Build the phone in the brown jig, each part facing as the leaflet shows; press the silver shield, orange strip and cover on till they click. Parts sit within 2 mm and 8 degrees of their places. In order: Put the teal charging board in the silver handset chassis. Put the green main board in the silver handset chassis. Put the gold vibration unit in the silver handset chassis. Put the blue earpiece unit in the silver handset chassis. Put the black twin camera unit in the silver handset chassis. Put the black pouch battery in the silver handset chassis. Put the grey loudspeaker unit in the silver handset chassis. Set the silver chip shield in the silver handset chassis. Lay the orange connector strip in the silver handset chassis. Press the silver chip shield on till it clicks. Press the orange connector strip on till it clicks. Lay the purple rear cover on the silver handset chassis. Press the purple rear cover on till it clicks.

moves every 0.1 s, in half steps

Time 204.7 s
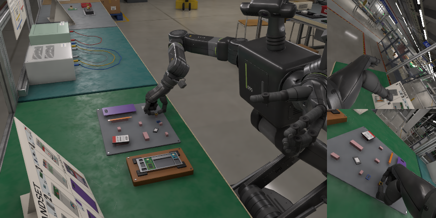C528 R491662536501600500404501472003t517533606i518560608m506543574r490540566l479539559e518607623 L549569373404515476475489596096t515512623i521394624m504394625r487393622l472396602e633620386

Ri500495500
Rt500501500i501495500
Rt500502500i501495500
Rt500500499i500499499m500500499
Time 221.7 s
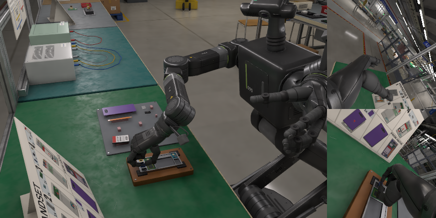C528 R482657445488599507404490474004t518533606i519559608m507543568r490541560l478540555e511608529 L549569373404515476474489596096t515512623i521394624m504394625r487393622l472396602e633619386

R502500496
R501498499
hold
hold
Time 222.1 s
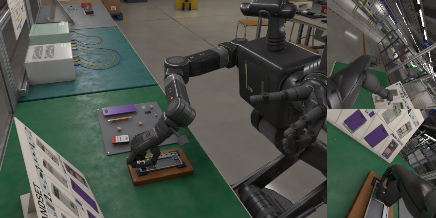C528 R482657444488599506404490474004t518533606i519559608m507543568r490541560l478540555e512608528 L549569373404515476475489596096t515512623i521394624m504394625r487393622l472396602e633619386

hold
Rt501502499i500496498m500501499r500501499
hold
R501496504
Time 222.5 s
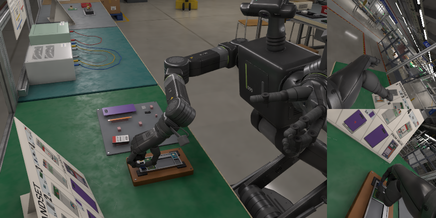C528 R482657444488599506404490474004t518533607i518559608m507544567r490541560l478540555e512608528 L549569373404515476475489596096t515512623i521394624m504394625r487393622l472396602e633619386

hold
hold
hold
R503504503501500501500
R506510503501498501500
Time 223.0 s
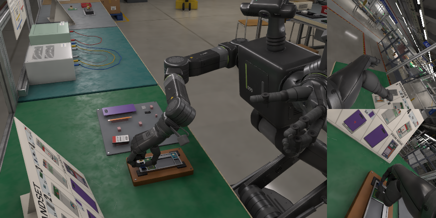C528 R482657445487599507404489474004t519533607i518559608m507544567r490541560l478540555e512608528 L549569373404515476475489596096t515512623i521394624m504394625r487393622l472396602e633619386

R506510503
R504506502
R504502502
R506502500
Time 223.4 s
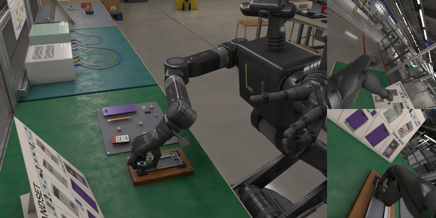C528 R482659444487599507404489473004t519533607i518559608m507544567r490541560l478540555e512609528 L549569373404515476475489596096t515512623i521394624m504394625r487393622l472396602e633619386

R507500499
hold
R504500502496500493500
R501500504492500486500
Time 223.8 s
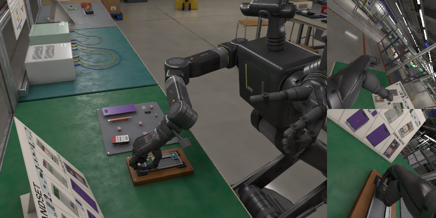C528 R483659444488599506404490473004t518533606i518559608m507544567r490541560l478540555e512609528 L549569373404515476475489596096t515512623i521394624m504394625r487393622l472396602e633619386

hold
hold
hold
hold
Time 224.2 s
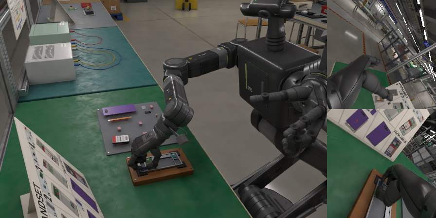C528 R483660444493600504404494473004t519533606i518560608m507544567r490541560l478540555e511610530 L549569373404515476475489596096t515512623i521394624m504394625r487393622l472396602e633619386

Rt500501500i501498499
Rt501500500i500499500
Rt500499500i500501500
Rt500498500i500502500
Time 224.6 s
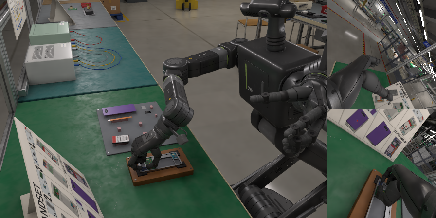C528 R483660444493600504404494473004t519533606i518560608m507544567r490541560l478540555e511610530 L549569373404515476475489596096t515512623i521394624m504394625r487393622l472396602e633619386

Rt500497500i500503500
Rt500497500i500503500
Ri499503500
hold
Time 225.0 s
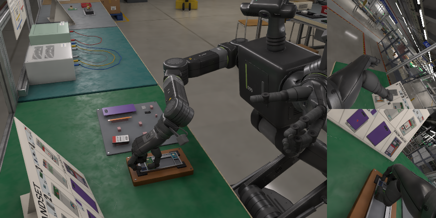C528 R483660444493600504404494473009t519530606i518563608m507544567r490541560l478540555e511610530 L549569373404515476475489596096t515512623i521394624m504394625r487393622l472396602e633619386

R500494503
R500488503
R498478507499498499500i500501500m500500501r500500501l500500501
R498470515496498496500t499500500m500499504r500500502l500499502
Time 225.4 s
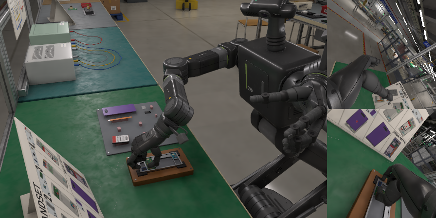C528 R483658444493600503404495473010t519529606i517565608m507544567r490541560l478540555e511609530 L549569373404515476475489596096t515512623i521394624m504394625r487393622l472396602e633619386

R495470524496496493500i500500499m500499505r500500503l501499503
R493478528496496493500i500499500m500500505r500500503l501499503
R493486525
R495492518r500500502l500500502e494492514
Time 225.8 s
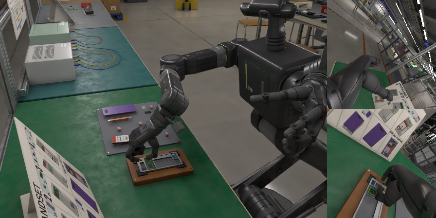C528 R482654449497600501404498471009t518529606i518564608m507544573r490541563l479539558e508608536 L549569373404515476475489596096t515512623i521394624m504394625r487393622l472396602e633619386

R500496508499500499500r500500502
Rt499500500
R501498501r500499501
Rm500500501r500499501
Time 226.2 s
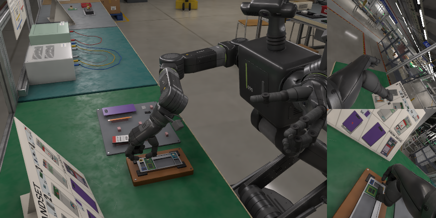C528 R482654449498600500404498471009t517530606i518564608m507544574r490541565l478539560e508607537 L549569373404515476475489596096t515512623i521394624m504394625r487393622l472396602e633619386

hold
R503498503
R514504503500498500500
R525512504
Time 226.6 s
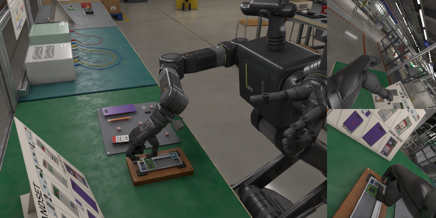C528 R483655449498600500404498470009t517530606i518564608m507544574r490540566l478539560e508608537 L549569373404515476475489596096t515512623i521394624m504394625r487393622l472396602e633619386

R527522502500498497500
R518526502
R510520502
R506510500
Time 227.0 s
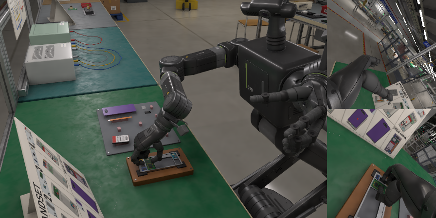C528 R486659449499600501405500470009t517530606i518564608m507544574r490540566l478539560e508611537 L549569373404515476475489596096t515512623i521394624m504394625r487393622l472396602e633619386

R504502499
R504500496
R503498494
R503498494
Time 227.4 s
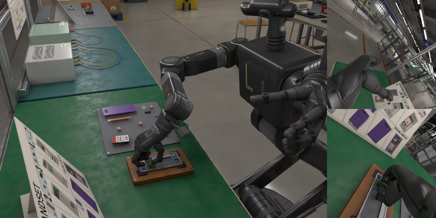C528 R486659448499600501405500470009t517530606i518564608m507544574r490540566l478539560e508611536 L549569373404515476475489596096t515512623i521394624m504394625r487393622l472396602e633619386

R503498494
R503496494
R503490497
R500484500
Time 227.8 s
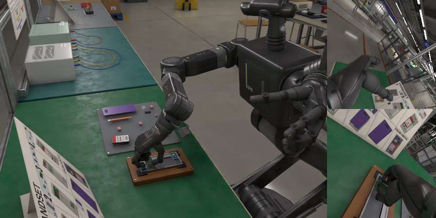C528 R487659447499600501405500470009t517530606i518564608m507544574r490540566l478539560e509611535 L549569373404515476475489596096t515512623i521394624m504394625r487393622l472396602e633619386

R496476504
R487470507
R478472509
R477480510
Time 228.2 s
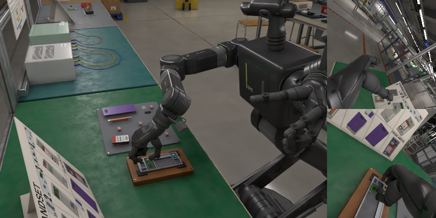C528 R484654448499600501405499470009t517530606i518564608m507544574r490540566l478539560e508609535 L549569373404515476475489596096t515512623i521394624m504394625r487393622l472396602e633619386

R483490508
R490494507
R496496504
hold
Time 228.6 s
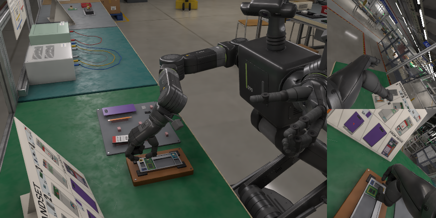C528 R482654449499600501405500470009t517530606i518564608m507544574r490540566l478539560e508608536 L549569373404515476475489596096t515512623i521394624m504394625r487393622l472396602e633619386

hold
R501498524499498499500t500497500i500503499e489494521
R501498551t499493501i499507500
R500500588t499493500i499507500
R502502610
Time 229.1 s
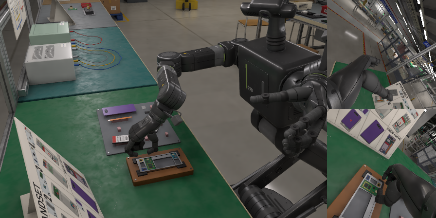C528 R482654456500600500405500469018t517524607i517570608m507544574r490540566l478539560e504608545 L549569373404515476475489596096t515512623i521394624m504394625r487393622l472396602e633619386

R500502626e473504618
R499502629500498500500e480502622
R498502627e490500621
R499504629e498504624
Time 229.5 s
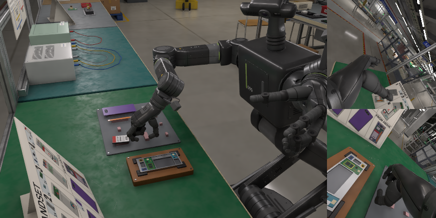C528 R481654480499600499405499468021t516522606i517572608m507544574r490540566l478539560e500609568 L549569373404515476475489596096t515512623i521394624m504394625r487393622l472396602e633619386

R499504629e508502623
R499504629501498499500e517502624
R498504627e525500624
R498502627e535500623
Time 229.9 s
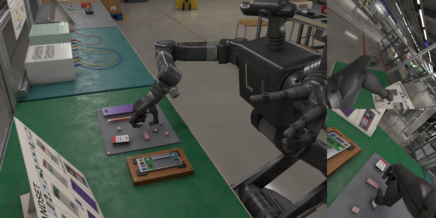C528 R481655504499600500405499468021t516522606i517572608m507544574r490540566l478539560e503609592 L549569373404515476475489596096t515512623i521394624m504394625r487393622l472396602e633620386

R499502629e546498623
R499502629e558496621
R500504626500498500500e568494620
R500504623
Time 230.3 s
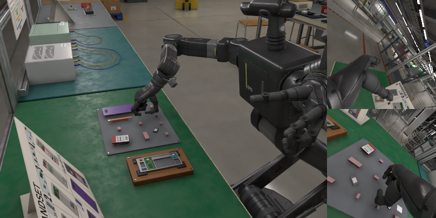C528 R480656527499600500406499467021t516522606i517572608m507544574r490540566l478539560e513609615 L549569373404515476475489596096t515512623i521394624m504394625r487393622l472396602e633620386

R500502606
R501500581
R500500550
R500500530
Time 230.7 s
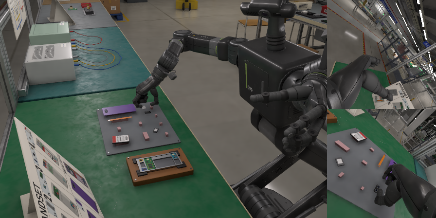C528 R480657544499600500406499467021t516522606i517572608m507544574r490540566l478539560e525608629 L549569373404515476475489596096t515512623i521394624m504394625r487393622l472396602e633620386

R499500514
hold
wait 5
R500500500
hold
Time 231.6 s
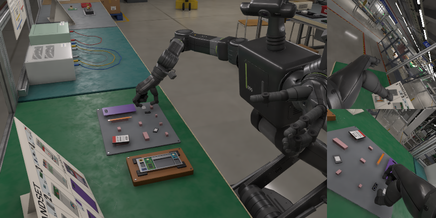C528 R480657546499600500406499467021t516522606i517572608m507544574r490540566l478539560e526608631 L549569373404515476475489596096t515512623i521394624m504394625r487393622l472396602e633620386

R500500500
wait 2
R503506500
R506514500500500497500
R506528500
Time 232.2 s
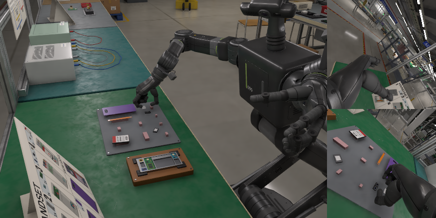C528 R481658545500600500406500467021t516522606i517572608m507544574r490540566l478539560e526608630 L549569373404515476475489596096t515512623i521394624m504394625r487393622l472396602e633620386

R504532499
R503532500
R501522501
R501514501
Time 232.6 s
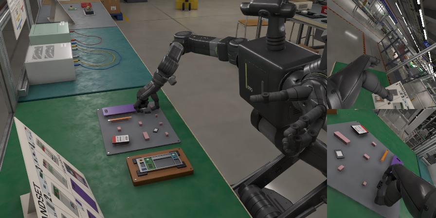C528 R481664545501600500406501467021t516522606i517572608m507544574r490540566l478539560e526610630 L549569373404515476475489596096t515512623i521394624m504394625r487393622l472396602e633620386

hold
R500502500
hold
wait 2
Rt501505500i501495500
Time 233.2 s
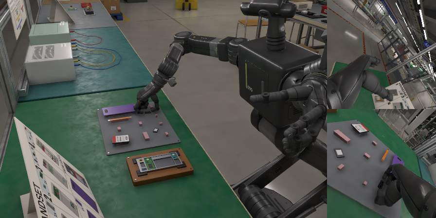C528 R481665545501600500406501467020t516522606i517571608m507544574r490540566l478539560e525611630 L549569373404515476475489596096t515512623i521394624m504394625r487393622l472396602e633620386

hold
Ri501495500
Ri500495500
Rt500501500i500495500
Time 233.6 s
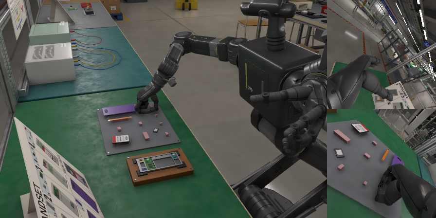C528 R481665545501600500406501467013t517527606i517565608m507544574r490540566l478539560e525611630 L549569373404515476475489596096t515512623i521394624m504394625r487393622l472396602e633620386

Rt500498500i500499500
Rt500501499i500499499m500500498r500500499l501500499
R501500501m500500497r500500497l501500497
Rt500503499i500497499m500500497
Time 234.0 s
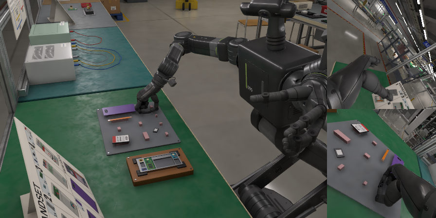C528 R481665545501600500406501467012t517527606i518564607m507544573r490540565l479539558e525611630 L549569373404515476475489596096t515512623i521394624m504394625r487393622l472396602e633620386

Rm500500497r500500497l500500497
R501496501m500500497r500500497
R501492501m500500497r500501498l500501498
R499484501r500501498
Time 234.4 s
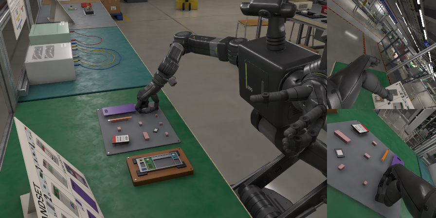C528 R481665545501600500406501467012t517527606i518564608m507544569r490540561l479539555e526611630 L549569373404515476475489596096t515512623i521394624m504394625r487393622l472396602e633620386

R499478501
R499470501
R501466501
R501466501
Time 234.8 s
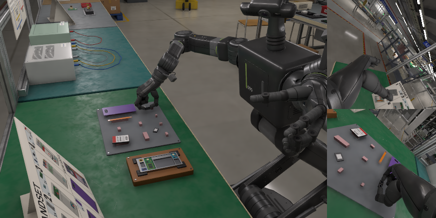C528 R481659545501600500406501467012t517528606i517564608m507544568r490541560l479540555e526609630 L549569373404515476475489596096t515512623i521394624m504394625r487393622l472396602e633620386

R501474501
R500484500
hold
hold
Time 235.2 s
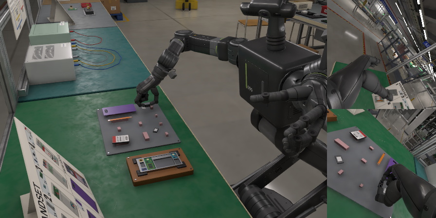C528 R481656545501600500406501467012t517528606i517564608m507544568r490541560l479540555e525608630 L549569373404515476475489596096t515512623i521394624m504394625r487393622l472396602e633620386

hold
R501498486501492501500e490494493
R500498465500484503500e479494481
R498498439500472503500
R497498421500464503500
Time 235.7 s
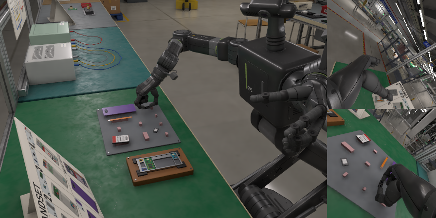C528 R481656539500600500409500458012t517528606i517564608m507544568r490541560l479540555e522608627 L549569373404515476475489596096t515512623i521394624m504394625r487393622l472396602e633620386

R498498409500458503500
R499498408500456503500
R499498408500456503500
R499498408498456504500
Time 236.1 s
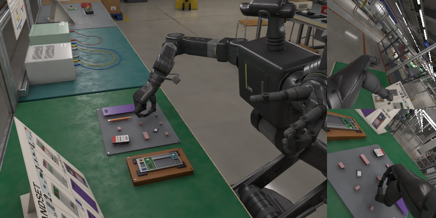C528 R480656522498600501424499435012t517528606i517564608m507544568r490541560l479540555e513609616 L549569373404515476474489596096t515512623i521394624m504394625r487393622l472396602e633619386

R499498408498456504500e463498436
R498496409498456504500
R498496409498456504500
R499498411497458503500
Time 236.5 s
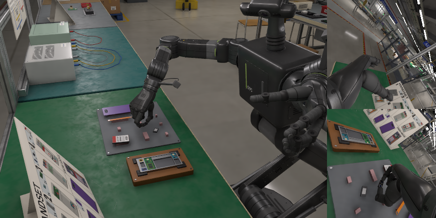C528 R480656504496600500447497415012t517528606i517564608m507544568r490541560l479540555e507609603 L549569373404515476474489596096t515512623i521394624m504394625r487393622l472396602e633619386

R499498411497458503500
R499496411497458503500
R498496409496456504500
R498496409496456504500e483504414
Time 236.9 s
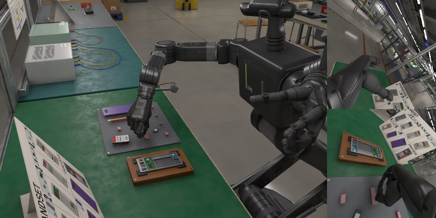C528 R479656488495600498469496405012t517528606i517564608m507544568r490541560l479540555e502610588 L549569373404515476474489596096t515512623i521394624m504394625r487393622l472396602e633619386

R499498411496456504500
R499496411497458503500
R498498409497456503500
R496498411497456503500
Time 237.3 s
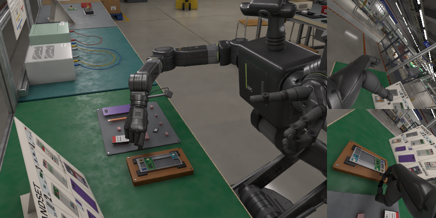C528 R479656469495600494500494400012t517528606i517564608m507544568r490541560l479540555e500612570 L549569373404515476474489596096t515512623i521394624m504394625r487393622l472396602e633619386

R501498409496456504500
R505500414496458504500
R508504432497466503500
R509506454497476503500
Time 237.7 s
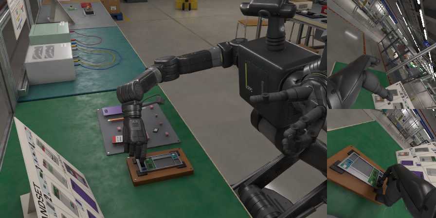C528 R479657452496599491527492404012t517528606i517564608m507544568r490541560l479540555e504615549 L549569373404515476474489596096t515512623i521394624m504394625r487393622l472396602e633619386

R507504475499486501500
R505502487
hold
hold
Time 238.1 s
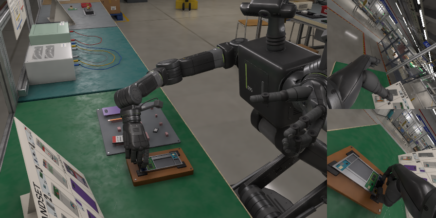C528 R480658448496599490534492406012t517528606i517564608m507544568r490541560l479540555e505615544 L549569373404515476475489596096t515512623i521394624m504394625r487393622l472396602e633619386

R501498501499500501500
hold
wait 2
Rt499501500i501496498m500500499
hold
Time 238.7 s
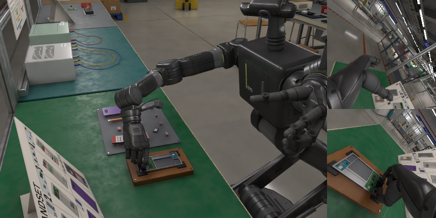C528 R480658448495599489534492406012t517527606i518564608m507544568r490541560l479540555e505616544 L549569373404515476475489596096t515512623i521394624m504394625r487393622l472396602e633619386

R501496504
hold
hold
hold
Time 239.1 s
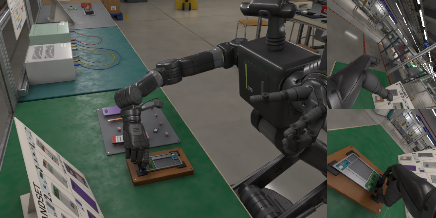C528 R480658448495599489534492406012t517527607i518564608m507544567r490541560l479540555e505616545 L549569373404515476475489596096t515512623i521394624m504394625r487393622l472396602e633619386

R504502502500498497500
R506506500
R506508500
R504504502
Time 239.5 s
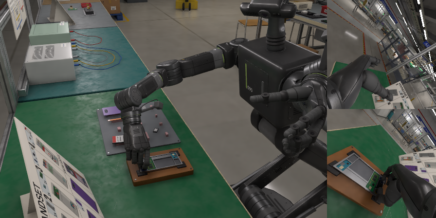C528 R481659448497599490534491406012t517527607i518564608m507544567r490541560l479540555e506616544 L549569373404515476475489596096t515512623i521394624m504394625r487393622l472396602e633619386

R503502506
R503500509
R503500509
R503498506501500499500
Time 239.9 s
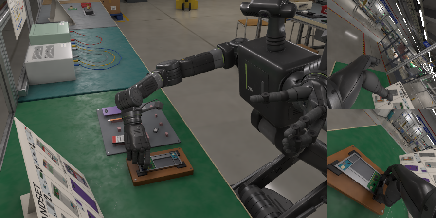C528 R481659449497599490534491406011t517527607i518564608m507544567r490541560l479540555e505617545 L549569373404515476475489596096t515512623i521394624m504394625r487393622l472396602e633619386

R503500503506500495500
R501500501510500490500
hold
hold
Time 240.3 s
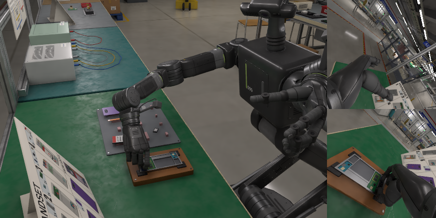C528 R481660449501600494534494406011t516528607i518564608m507544567r490541560l479540555e507616541 L549569373404515476475489596096t515512623i521394624m504394625r487393622l472396602e633619386

hold
R503498503501500501500t501501499i500498499
Rt500500499i500499500
Rt500499500i500501500
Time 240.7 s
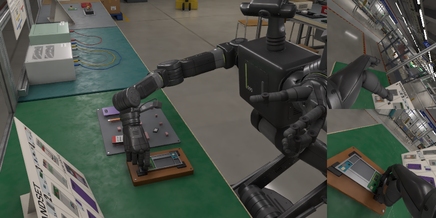C528 R482660449501600495534495406012t517527606i518564608m507544567r490541560l479540555e507615541 L549569373404515476475489596096t515512623i521394624m504394625r487393622l472396602e633619386

Rt499498500
Rt500498501i500502500
Rt500498500i500504500m500500502r500500502l500500501
Rm500500504l500500502
